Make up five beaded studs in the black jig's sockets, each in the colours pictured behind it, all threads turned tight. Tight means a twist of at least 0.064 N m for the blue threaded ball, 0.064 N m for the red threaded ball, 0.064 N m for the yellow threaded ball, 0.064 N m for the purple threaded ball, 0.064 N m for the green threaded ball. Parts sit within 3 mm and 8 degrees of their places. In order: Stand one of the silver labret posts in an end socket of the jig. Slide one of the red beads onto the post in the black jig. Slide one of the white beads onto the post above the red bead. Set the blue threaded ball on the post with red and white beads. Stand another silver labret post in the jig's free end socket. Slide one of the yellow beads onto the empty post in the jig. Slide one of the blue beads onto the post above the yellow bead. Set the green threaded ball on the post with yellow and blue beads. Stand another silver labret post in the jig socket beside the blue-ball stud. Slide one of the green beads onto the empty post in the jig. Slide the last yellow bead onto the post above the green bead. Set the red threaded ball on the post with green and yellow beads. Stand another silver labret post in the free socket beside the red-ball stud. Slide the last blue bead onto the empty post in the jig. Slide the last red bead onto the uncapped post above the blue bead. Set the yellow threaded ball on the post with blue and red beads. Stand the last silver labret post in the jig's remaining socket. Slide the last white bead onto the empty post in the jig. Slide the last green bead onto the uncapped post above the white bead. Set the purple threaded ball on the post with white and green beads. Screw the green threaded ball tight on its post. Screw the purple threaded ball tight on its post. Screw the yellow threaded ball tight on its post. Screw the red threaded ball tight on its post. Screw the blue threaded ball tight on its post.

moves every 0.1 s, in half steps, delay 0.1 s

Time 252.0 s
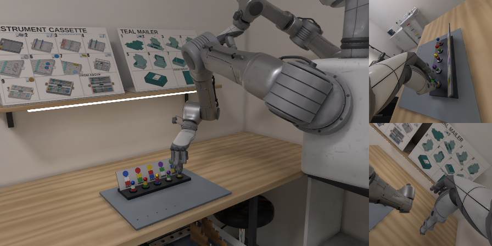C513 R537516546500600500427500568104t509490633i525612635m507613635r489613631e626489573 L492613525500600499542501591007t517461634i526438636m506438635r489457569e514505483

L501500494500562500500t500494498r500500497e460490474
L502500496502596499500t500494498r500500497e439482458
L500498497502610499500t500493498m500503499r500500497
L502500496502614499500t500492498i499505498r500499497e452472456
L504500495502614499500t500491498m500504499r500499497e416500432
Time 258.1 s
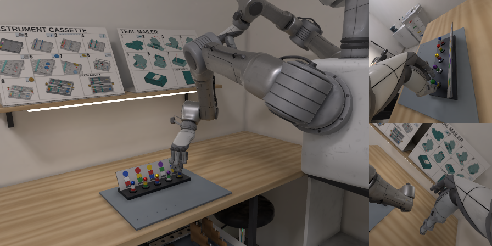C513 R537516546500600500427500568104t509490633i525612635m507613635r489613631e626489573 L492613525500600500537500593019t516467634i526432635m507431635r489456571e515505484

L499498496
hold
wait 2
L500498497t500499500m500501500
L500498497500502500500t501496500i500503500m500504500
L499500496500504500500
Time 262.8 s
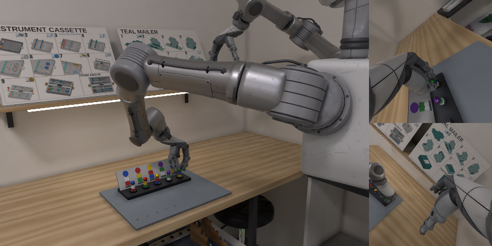C513 R537516545500600500427500568104t509490633i525612635m507613635r489613631e626489573 L491614525500600499432499427015t516464634i526434635m506433635r489453560e470512439

L503496500501390502500t500502501i500499500r500503507
L503498500501390502500m501499500r500503507
L503498500501390502500r500501506e518492536
L500500497501390502500r500500504e514514537
L501502492498390501500r500500503
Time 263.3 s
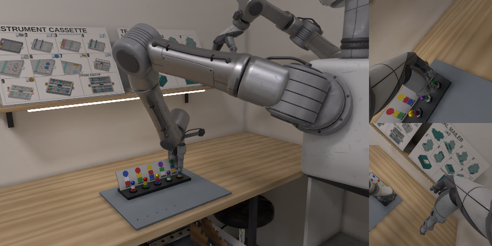C513 R537516546500600500427500568104t509490633i525612635m507613635r489613631e626489573 L492613526501600501526500404019t516467634i526432635m507432635r489457568e472503440

L502500496497388502500
L503498500498390504500e555506589
L504500499498390504500
L503498500498390504500e555520579
L502498499498390501500
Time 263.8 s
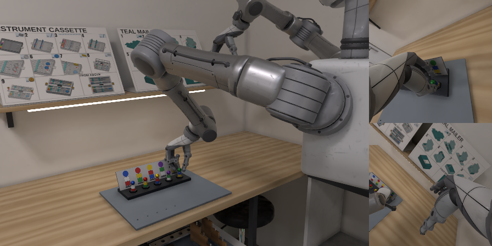C513 R537516545500600500427500568104t509490633i525612635m507613635r489613631e626489573 L491613525501600501596499471019t516467634i526432635m507432635r489457571e482505457

L502498499498390501500e548534562
L503502498498388501500e550534558
L505502497496394501500e565514562
L505500497497412500500e597472572
L503494500498428501500e613460570
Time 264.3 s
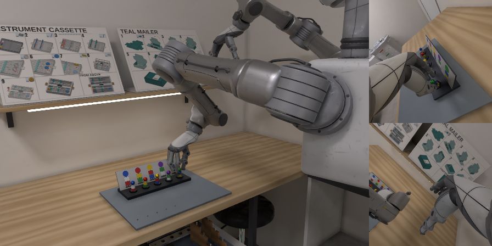C513 R537516546500600500427500568104t509490633i525612635m507613635r489613631e626489573 L491614525500600500576500565019t516467634i526432635m507432635r489457571e495511472

L500490503501436502500e600482559
L501494502500452500500e568508541
L500498503500478500500
hold
hold
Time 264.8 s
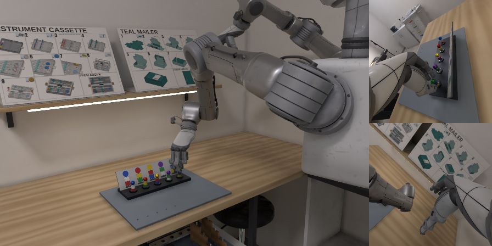C513 R537516546500600500427500568104t509490633i525612635m507613635r489613631e626489573 L492613525500600500537500593019t516467634i526432635m507432635r489457571e515505484

hold
L502494496t501496500i500502500m500503500
L502494496500504500500t501494500i500504500m500505500
L499496496502506499500
Lt501496500i500504500m500505500
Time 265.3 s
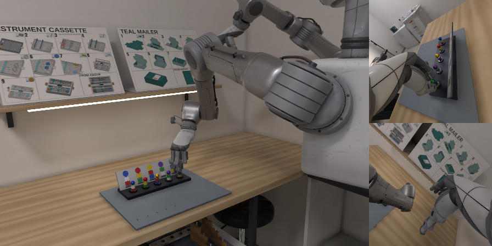C513 R537516546500600500427500568104t509490633i525612635m507613635r489613631e626489573 L492613525500600499538500592012t516463635i526435635m507435635r489457571e515504484

L499500496501504502500i500504500e488510496
L500500497501506502500t500497499i499500500m500501499e490512500
L500500497500506500500t500494498i499500500m500501499r500500497
L500500497500512500500t501493498
L500500497500544500500t500494498i500502499m500502499r500500497e478494486
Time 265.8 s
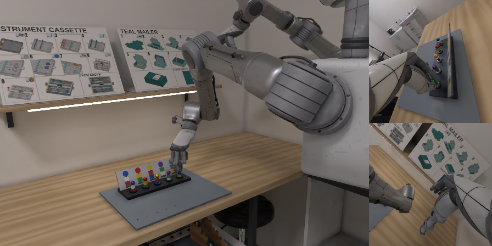C513 R537516545500600500427500568104t509490633i525612635m507613635r489613631e626489573 L491613525500600500542500591008t517461634i525436635m507437635r489457571e514504483

L499500496500580500500t500495499m500503499r500500497e443490464
L501500494500598500500t500494498i500503498r500500497e439484458
L502500496502602499500t500493498i499503499m499504499r500500497
L503500498502602499500t500492497i499503499r500500497e446482455
L504500495500602497500t500493497m500504498r500499497e406516429
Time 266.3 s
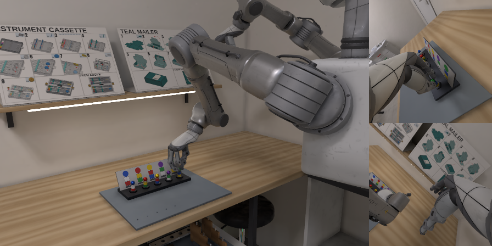C513 R537516545500600500427500568104t509490633i525612635m507613635r489613631e626489573 L491613525500600500590501544006t517460634i526437634m507438635r489457566e504499476

L502502496502604499500t500494498r500499497e383546406
L499502496503604498500t499497499e390552399
L499500496503602498500t499496499m500502499r500499500e412536403
L499500496502602499500t499496499
L500500497502602499500t499495499i500502500
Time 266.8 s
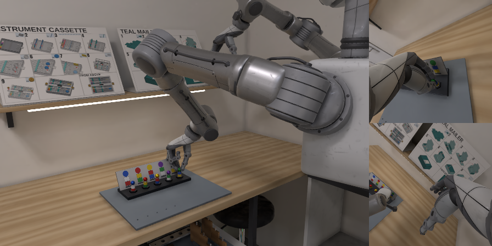C513 R536516545500600500427500568104t509490633i525612635m507613635r489613631e626489573 L492613525500600499584500446005t517459634i525437634m507439634r489455562e477505450

L500500497502604499500t499495499r500500501e456508423
L499500496502604499500t499495499
L498500494502604499500t499495498e477508453
L497500495500602497500t499496498
L498500497500602497500t498496499
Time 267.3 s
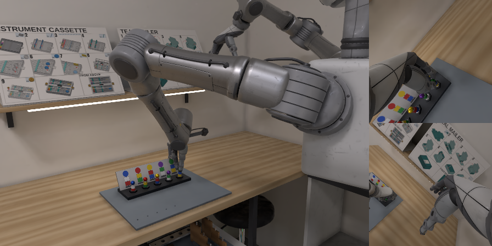C513 R537516545500600500427500568104t509490633i525612635m507613635r489613631e626489573 L492613525499600500515500401005t517459634i525437635m507438634r489455563e470505437

L499500498500602497500t498496499
L499500498502604499500t498496499i499504498e505530528
L500500497502604499500t498496499m500499501
L499502496499596498500t498496499i499505498
L500500497499560498500t498496499m500497502e513536540
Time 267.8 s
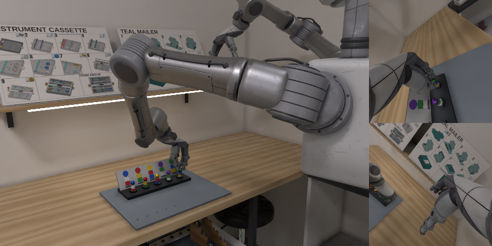C513 R536516545500600500427500568104t509490633i525612635m507613635r489613631e626489573 L491613525500600501423500436004t517458634i525435635m506442633r489455563e472511443

L500500497497524500500t498496499
Lt498496499
L500502497500500500500t497496499
Lt497496499
Lt497496499
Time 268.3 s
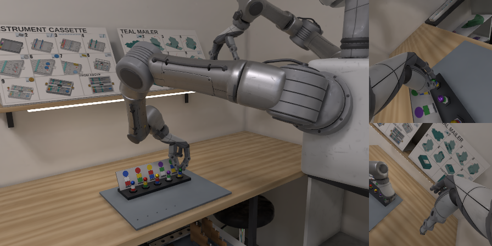C513 R537516545500600500427500568104t509490633i525612635m507613635r489613631e626489573 L492613525500600500412500452004t517459634i525436635m506440634r489455563e473513445

L502498499t497496499
Lt497496499
Lt497495498m501500500
L500500497t497495498
L500498497t497495498
Lt497495498
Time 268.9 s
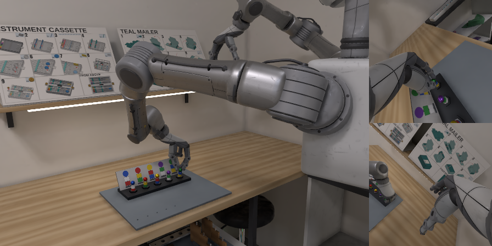C513 R537516545500600500427500568104t509490633i525612635m507613635r489613631e626489573 L492613525500600500413500451004t517459634i525437635m507440634r489455563e473512445

Lt497495498
Lt497495498
Lt497496499
L502500499500498500500t499498499i500502499
L499502498500494500500t500501500i500499500
L499504498500484500500m500499500
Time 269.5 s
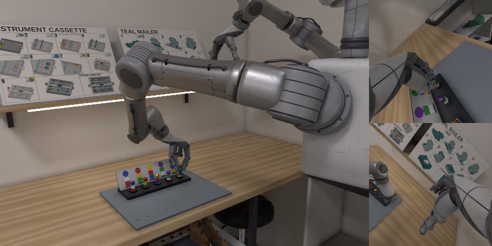C513 R537516545500600500427500568104t509490633i525612635m507613635r489613631e626489573 L492613525500600500413500451004t517459634i526437635m507440634r489455563e473512445

L500504497500472500500t500501500i500499500m500498500
L502504496500450500500t500501500i500499500
L502504496500424500500t500502500i500498500m500497500
L502502496500408500500t499505500i500494500m500493500r500500501
L502500496501404502500t499507500i500493500m500492501r500501504
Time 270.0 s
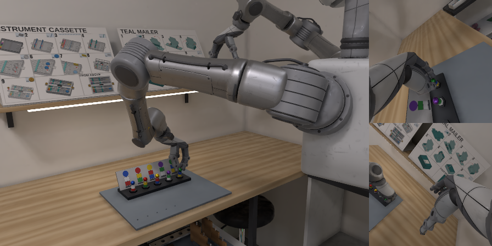C513 R537516545500600500427500568104t509490633i525612635m507613635r489613631e626489573 L491614525500600499444500417010t516462634i526434635m507437634r489455563e470508437

L502498499501404502500i500495500m500494501r500501506
L504496499501404502500t500503501i500499501m500498501r500501506
L504498499501402502500i500502500
L503498500501402502500i500503500e514512537
L502498499500402503500t500499500i500502500r500500501
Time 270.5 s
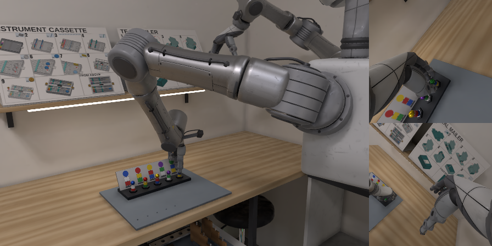C513 R537516545500600500427500568104t509490633i525612635m507613635r489613631e626489573 L492614525501600500520500402022t515468635i526429635m507431635r490456570e471505438

L503498498500404503500
L504498499500404503500e538512571
L504498499498402501500e547508577
L504498499500426503500
L503496498500466503500
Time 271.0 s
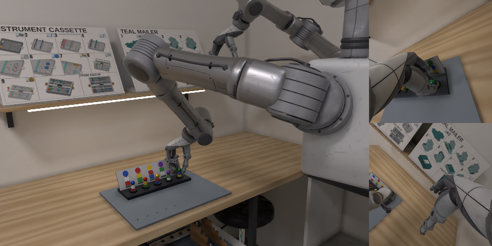C513 R537516545500600500427500568104t509490633i525612635m507613635r489613631e626489573 L492614525501600500589499454021t516468635i526431635m507431635r489456571e478508452

L502498496
hold
L500498497t500499500
Lt501495500i500504500m500504500
L500500497498502501500t501494500i500505500m500505500
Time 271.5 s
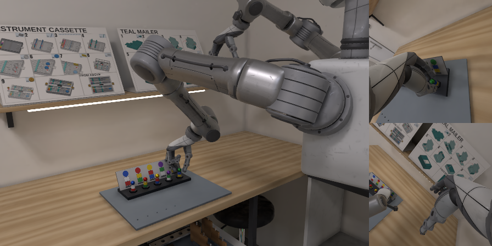C513 R537516545500600500427500568104t509490633i525612635m507613635r489613631e626489573 L492614525500600500595500467021t516468635i526431635m507431635r489456571e480508456

L500500497498504501500t501494500i500505500m500505500
L500500497500506500500t501495500i500505500m500505500
L500498497500506500500t500499500i500501500m500501500
L499498496500504500500t501491497i499504499m499504498r500500499
L500498497500504500500t502482493i498507497m499507496r500500497
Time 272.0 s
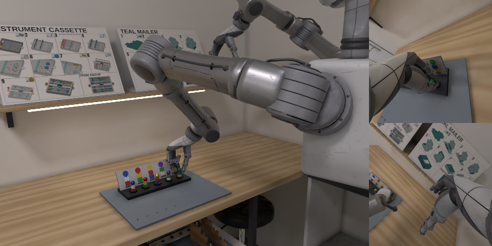C513 R537516545500600500427500568104t509490633i525612635m507613635r489613631e626489573 L492614525500600499593500464009t516462635i526437636m507436636r489456571e480508455

L500500497500504500500t502479491i498509496m499509495
L500500497500504500500t502480492i498510496m500510495r500500497
L500498497500506500500t501480492i498511496m500511495r500500497
L500498497500520500500t501481492r500500497
L500498497500542500500t501481492r500500497e484494474
